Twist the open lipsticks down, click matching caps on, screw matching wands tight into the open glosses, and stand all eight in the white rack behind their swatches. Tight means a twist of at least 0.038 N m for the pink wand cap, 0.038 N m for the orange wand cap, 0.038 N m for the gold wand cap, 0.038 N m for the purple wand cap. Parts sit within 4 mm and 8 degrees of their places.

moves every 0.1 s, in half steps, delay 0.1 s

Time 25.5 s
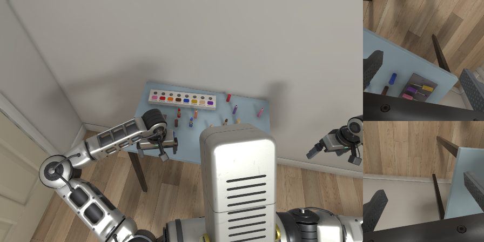C556 R645694346500600500401500489110e662645276 L487694346500600500401500489110e424650311

hold
B500500502
B500500506
B500500513
B500500519
B500500526
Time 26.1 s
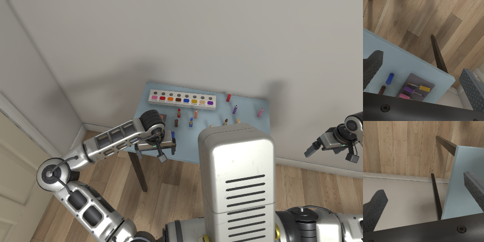C556 R642694348500600500401500486110e662645278 L484694344500600500401500486110e423650309

B500500532
R498500502 L498500500 B500500538
B500500544
B500500550
B500500555
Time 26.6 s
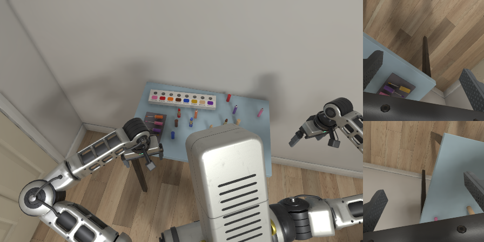C556 R629694362500600500404500473110e658645294 L473694336500600500404500473110e418650294

B500500560
B500500564
R499500502 B500500568
B500500572
B500500576
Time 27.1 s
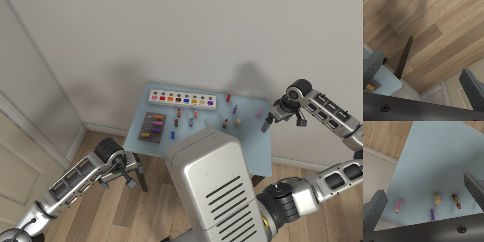C556 R602694381500600500413500451110e647645321 L456694319500600500413500451110e413650266

L499500497 B500500579
B500500581
B500500583
B500500584
B500500586
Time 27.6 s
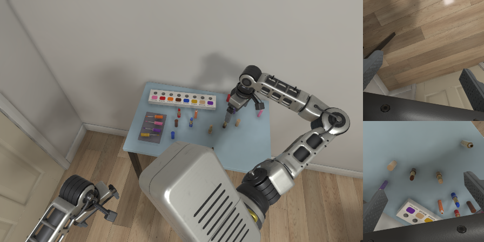C556 R562694395500600500432500427110e624646350 L442694292500600500431500427110e416650229

B500500586
B500500586
B500500586
B500500585
B500500583
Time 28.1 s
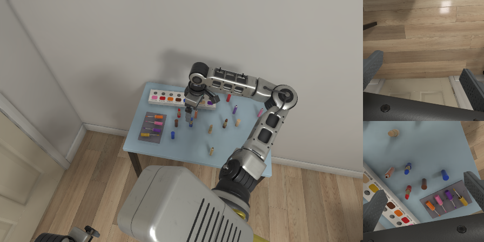C556 R522694396500600500455500411110e590646373 L436694264500600500455500411110e431650192

B500500581
B500500579
B500500576
B500500573
B500500569
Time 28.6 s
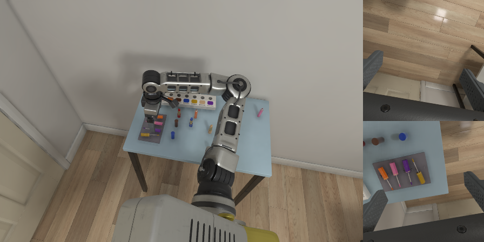C556 R478694384500600500487500401110e554646384 L440694231500600500486500401110e456650164

B500500565
B500500560
B500500555
L500500502 B500500550
R502500500 B500500545
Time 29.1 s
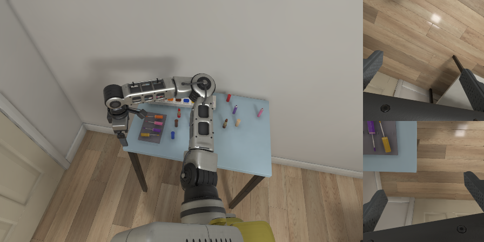C556 R451694368500600500509500400110e524646384 L449694209500600500509500400110e480650147

B500500539
B500500533
L498500500 B500500527
B500500520
B500500513
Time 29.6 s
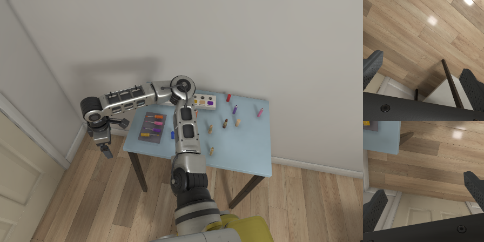C556 R438694356500600500522500402110e506645381 L455694199500600500522500402110e496650141

R501500502 L499500502 B500500507
B501500501
B503500494
B506500486
B509500478
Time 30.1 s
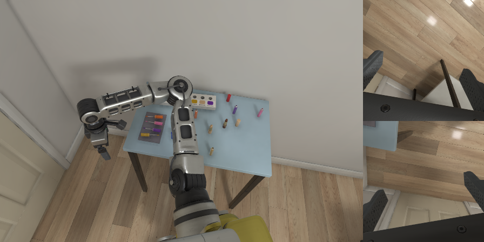C556 R437694355500600500523500403110e504645380 L455694198500600500523500403110e497650140

B513500471
R500500502 L500500502 B516499465
B519499458
R502500502 B522499451
R502500500 B524499445
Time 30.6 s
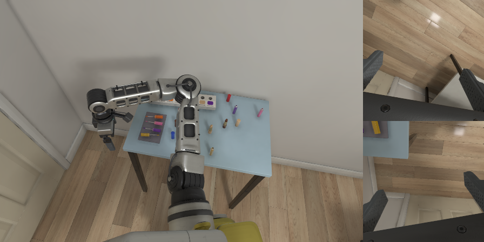C556 R442694366500600500510500401110e511645382 L440694208500600500510500400110e477650144

B527499440
B529498435
B531498431
B532498427
L500500502 B534498423
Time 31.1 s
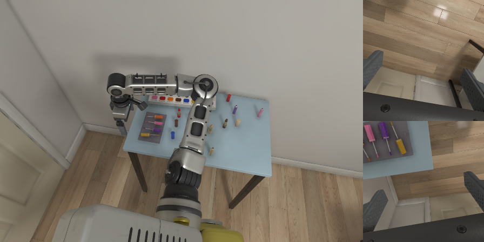C556 R455694383500600500486500401110e526645383 L416694230500600500486500401110e438650159

B536497419
R500502502 B537497417
B537497416
R502500499 B537497416
B538497415
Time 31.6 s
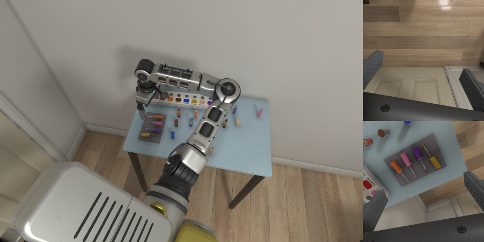C556 R478694400500600500457500410110e544645378 L393694267500600500457500410110e394650191

B538497415
B537497416
B536497418
B535497420
B534498423
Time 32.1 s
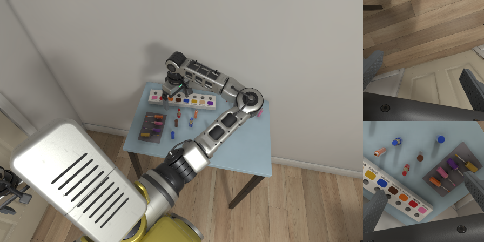C556 R505694410500600500431500427110e561645368 L383694309500600500431500427110e360650238

B533498427
B531498431
B529498435
B526499440
B524499446
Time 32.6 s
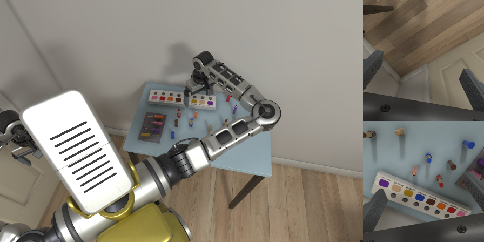C556 R526695412500600500416500446110e573645356 L385694342500600500416500446110e344650284

L498500499 B521499452
R499500502 B518499458
B515499465
B513500472
B510500479
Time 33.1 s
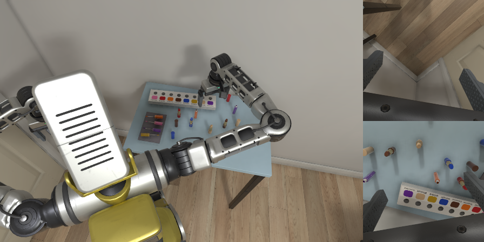C556 R543694409500600500407500462110e578645347 L391694367500600500407500462110e340650315

L499500497 B506500486
R498500499
hold
hold
hold
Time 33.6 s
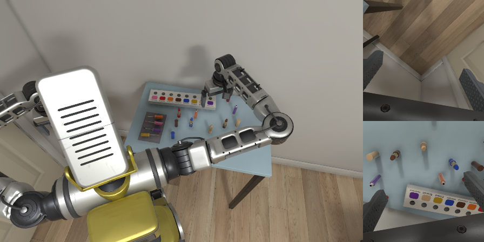C556 R546694408500600500406500465110e579645345 L392694371500600500406500465110e340650322

hold
E495499
E474497
E442494
E409491
E386488
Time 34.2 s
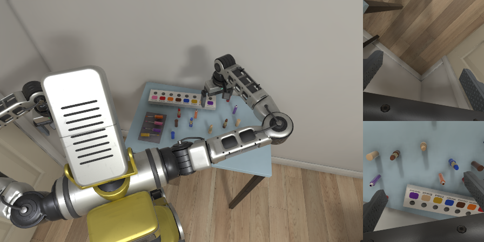C556 R546695408500600500406500465110e579645345 L392694371500600500406500465110e340650322

E380488
E393489
E423492
hold
hold
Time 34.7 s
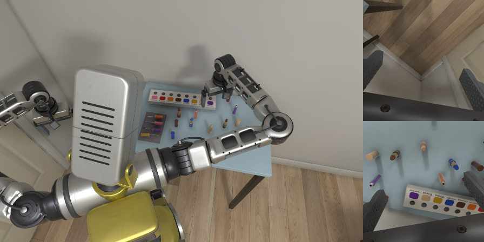C556 R546695408500600500406500465110e579645345 L392694371500600500406500465110e340650322

hold
hold
hold
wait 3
R501500502502498499500
R503502503503494497500
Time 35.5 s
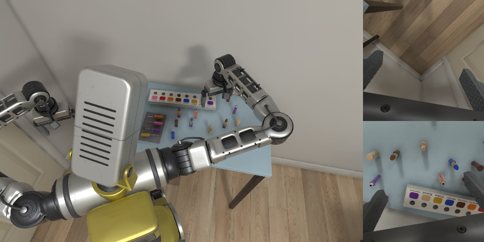C556 R546694408500600500406500465110e579645345 L392694371500600500406500465110e340650322

R506504504505490496500
R508508506506486494500
R511508509508480493500
R512508511509476490500
R515508514513472487500
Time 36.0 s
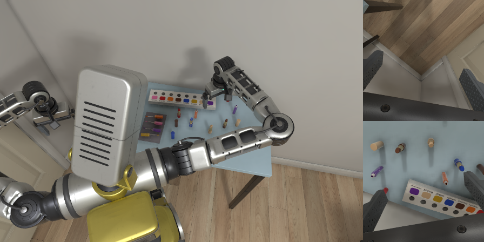C556 R548696410505600506412507453110e580644344 L392694371500600500406500465110e340650322

R515510514514468485500
R518510515513462483500
R518510517514456480500
R520510521518452479500
R515510525522448478500
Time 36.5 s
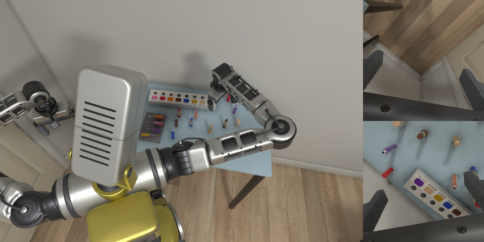C556 R552699414515596523436527428110e580643340 L392694371500600500406500465110e340650322

R507508527525450479500
R498508530528464489500
R486504532532482506500e497490473
R475500534534500525500e498490475
R469494534534514539500e499496479
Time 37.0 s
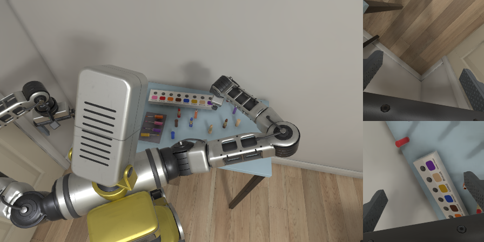C556 R552701422511585551462551423110e579640333 L392694371500600500406500465110e340650322

R465490533532522550500e500498481
R462484530531524559500e498496482
R460476526528524564500e499498479
R458468520527520567500e500502481
R458458519528510564500e500502481
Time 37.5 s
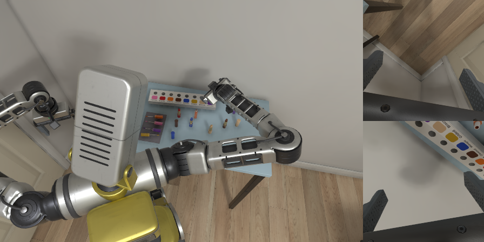C556 R542697430485566573424540448110e579639328 L392694371500600500406500465110e340650322

R453444518536492549500e501504483
R441430514548466518500
R430422505563444479500
R426426493574434450500e505512503
R421440480579432435500e508520506
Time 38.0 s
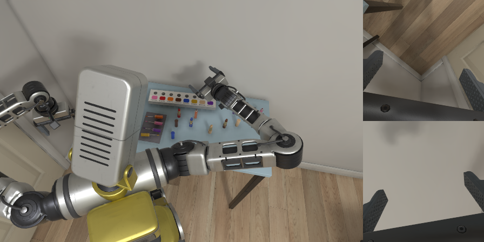C556 R529681433456532584427542446110e579640324 L392694371500600500406500465110e340650322

R421454466580434431500e507518508
R425468453582436430500
R430484443581434433500
R438504436579434435500
R449520431578434436500e504514511
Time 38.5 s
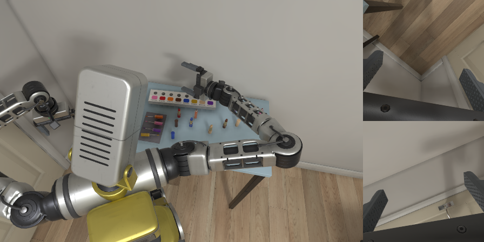C556 R507671422420515558510599487110e581644326 L392694371500600500406500465110e340650322

R461532429576434438500e505516509
R475544432572434440500e504514511
R491556436567434442500e504512511
R505562441563434443500e503510509
R519566449560436446500e503512509
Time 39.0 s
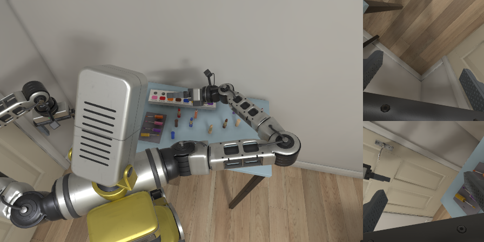C556 R500680405409535524542569559110e582648329 L392694371500600500406500465110e340650322

R532568457554438448500e501510510
R544566466548438448500e502510512
R550562475542440450500e502508512
R557556483536444452500e501508510
R564550489531448456500e501508508
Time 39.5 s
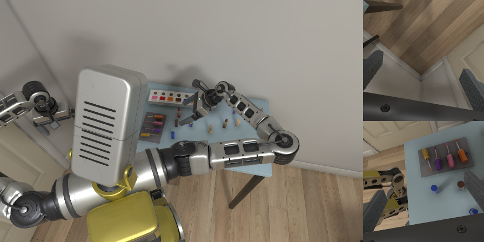C556 R511699394432573499509509599110e582650331 L392694371500600500406500465110e340650322

R566542497528450457500e503510508
R566534501524454458500e501508510
R565528505520458459500e501504508
R561522507515464463500e501506508
R558516508512468466500e502508506
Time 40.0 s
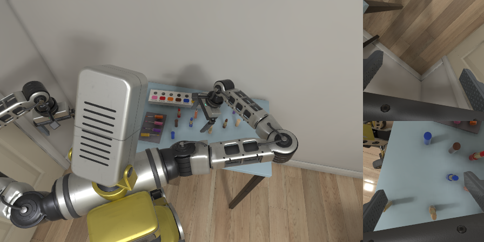C556 R528709394466594496466491594110e583652333 L392694371500600500406500465110e340650322

R554510509511472469500
R549506509507476472500
R543504509507478477500
R536502507504482480500e501506504
R529498505503488484500e501506502
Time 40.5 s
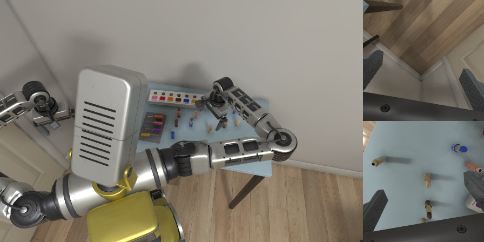C556 R540711396490599499444495583110e583653335 L392694371500600500406500465110e340650322

R521498506502490489500e501504502
R514500504501494491500
R507500502
hold
hold
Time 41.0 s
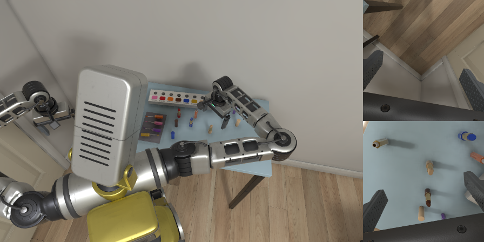C556 R546711397500600500438500578110e583654335 L392694371500600500406500465110e340650322

R500518506500482500460 L520504508503490491460
R502540512500462500460 L545508521506480479460
R504560518502446499460 L572514533506468468460
R505566520502438499460 L590516541507458458470
R502556518500448500461 L600518546505454452500
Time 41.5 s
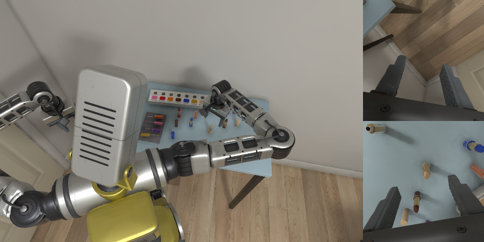C556 R546720400500600500417500556053e583654338 L404696376517598505415517450040e341653325

R502538512500464500500 L603516548502454449500e508530523
R502518506500482500500 L605516547499456446500e510534524
L605514547496456444500
L603512548492460444500
R500500500502500499500 L603512548487462443500
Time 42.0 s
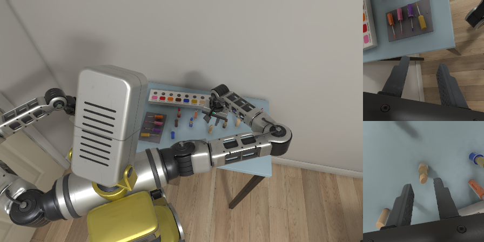C556 R547727402500600500407500536030e582656341 L431701388556581519459547422040e344662332

R500500500 L600512546484466440500
R500500500500500500500 L599512545481468439500
L595512544480472439500e537568530
L592512541478476440500
L589518538475480439500
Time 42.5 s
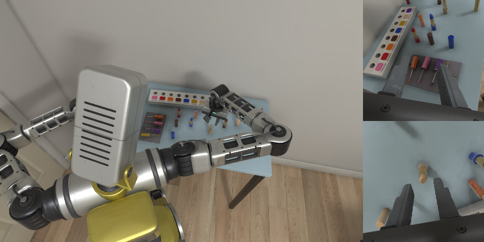C556 R547727402500600501407500536030e582656341 L457704400584546528509540409040e352678341

L589524538473482437500
L586528534474488441500
L578530531476492449500
L560526522482494460500
L541518514489498472500
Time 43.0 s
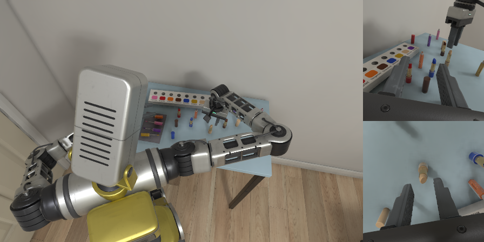C556 R547727402500600500407500536030e582656341 L478709409594510532531509405040e373708342

L519508506
L505502503499500496500
hold
hold
R500520500
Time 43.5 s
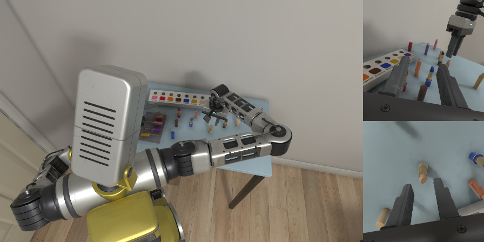C556 R547727402500600500407500536030e582656341 L483712410594500533533500406040e382717340

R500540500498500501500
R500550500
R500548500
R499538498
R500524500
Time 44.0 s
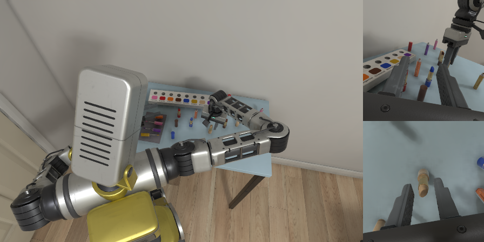C556 R547736402500600499407500536030e582657344 L483712410594500533533500406040e382717340

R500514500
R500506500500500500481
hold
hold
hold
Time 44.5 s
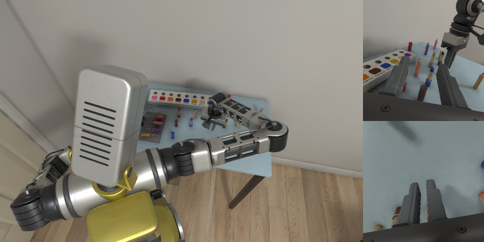C556 R547740402500600500407500536011e582658345 L483712410594500533533500406040e382717340

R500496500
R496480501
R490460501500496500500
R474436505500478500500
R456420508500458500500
